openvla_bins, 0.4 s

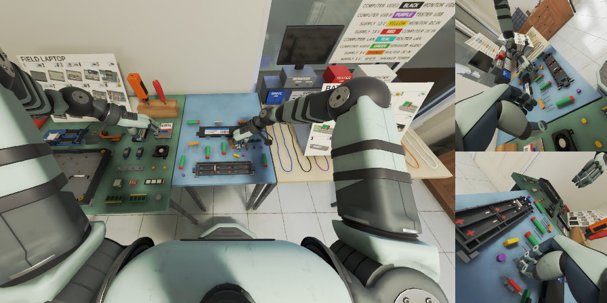R 55 -26 704, -1 52 85, -100 2 -2, 1, tips 12 32 105, 20 45 106, 6 45 106, -8 34 55. L -274 -48 533, 0 52 85, -94 30 -18, 30, tips 12 -18 104, 18 -61 105, 3 -61 105, -10 -61 102. Base. Head 0 58. Camera 608, 0 -53 -85

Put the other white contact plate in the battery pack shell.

128 127 126 128 128 128 0 129 138 124 127 126 126 127 126 126 128 128 125 128 128 128 128 128 128 97 128 128 128 128 128 128 128 128 128 128 128 128 128 128 128 128 128
